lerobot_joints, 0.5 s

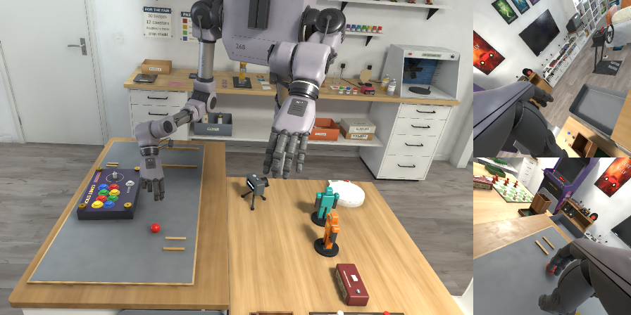R joints -8 3 102 28 -67 -46, 400 -217 991, -1 -1 -100, 74 67 -1, 43, tips 15 18 124, 23 76 126, 5 76 125, -11 40 66, -27 38 59. L joints 40 -3 105 -3 -108 -1, 589 256 1362, 0 0 -100, -100 0 0, 96, tips 15 12 123, 26 -105 124, 5 -106 125, -16 -106 122, -40 -102 103. Torso joints 747. Base. Camera 1241 411 1723, -81 -32 -48, -40 91 7
{"right_j1.pos": -8.1, "right_j2.pos": 3.1, "right_j3.pos": 101.8, "right_j4.pos": 28.3, "right_j5.pos": -66.9, "right_j6.pos": -45.8, "right_grip.pos": 45, "right_thumb_x.pos": 14.5, "right_thumb_y.pos": 18.2, "right_thumb_z.pos": 124.3, "right_index_x.pos": 23.1, "right_index_y.pos": 76.1, "right_index_z.pos": 125.6, "right_middle_x.pos": 5.0, "right_middle_y.pos": 75.7, "right_middle_z.pos": 125.1, "right_ring_x.pos": -11.3, "right_ring_y.pos": 40.2, "right_ring_z.pos": 65.8, "right_little_x.pos": -27.1, "right_little_y.pos": 37.7, "right_little_z.pos": 59.0, "left_j1.pos": 39.6, "left_j2.pos": -2.9, "left_j3.pos": 105.1, "left_j4.pos": -3.1, "left_j5.pos": -107.7, "left_j6.pos": -0.8, "left_grip.pos": 100, "left_thumb_x.pos": 15.0, "left_thumb_y.pos": 12.0, "left_thumb_z.pos": 123.1, "left_index_x.pos": 25.9, "left_index_y.pos": -105.4, "left_index_z.pos": 124.4, "left_middle_x.pos": 5.0, "left_middle_y.pos": -106.2, "left_middle_z.pos": 125.3, "left_ring_x.pos": -16.1, "left_ring_y.pos": -106.3, "left_ring_z.pos": 121.7, "left_little_x.pos": -39.7, "left_little_y.pos": -102.0, "left_little_z.pos": 103.2, "t1.pos": 746.6, "forward.pos": 0.0, "left.pos": 0.0, "turn_left.pos": 0.0}

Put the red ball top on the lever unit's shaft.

{"right_j1.pos": 4.8, "right_j2.pos": 0.8, "right_j3.pos": 83.4, "right_j4.pos": 31.8, "right_j5.pos": -66.4, "right_j6.pos": -58.3, "right_grip.pos": 45, "right_thumb_x.pos": 14.6, "right_thumb_y.pos": 18.2, "right_thumb_z.pos": 124.2, "right_index_x.pos": 23.2, "right_index_y.pos": 76.4, "right_index_z.pos": 125.6, "right_middle_x.pos": 5.0, "right_middle_y.pos": 75.8, "right_middle_z.pos": 125.1, "right_ring_x.pos": -11.5, "right_ring_y.pos": 40.1, "right_ring_z.pos": 65.8, "right_little_x.pos": -27.1, "right_little_y.pos": 37.8, "right_little_z.pos": 58.8, "left_j1.pos": 39.6, "left_j2.pos": -2.9, "left_j3.pos": 105.1, "left_j4.pos": -3.1, "left_j5.pos": -107.7, "left_j6.pos": -0.8, "left_grip.pos": 100, "left_thumb_x.pos": 15.0, "left_thumb_y.pos": 12.0, "left_thumb_z.pos": 123.1, "left_index_x.pos": 25.9, "left_index_y.pos": -105.4, "left_index_z.pos": 124.4, "left_middle_x.pos": 5.0, "left_middle_y.pos": -106.2, "left_middle_z.pos": 125.3, "left_ring_x.pos": -16.1, "left_ring_y.pos": -106.3, "left_ring_z.pos": 121.7, "left_little_x.pos": -39.7, "left_little_y.pos": -102.0, "left_little_z.pos": 103.2, "t1.pos": 746.6, "forward.pos": 0.0, "left.pos": 0.2, "turn_left.pos": 0.0}
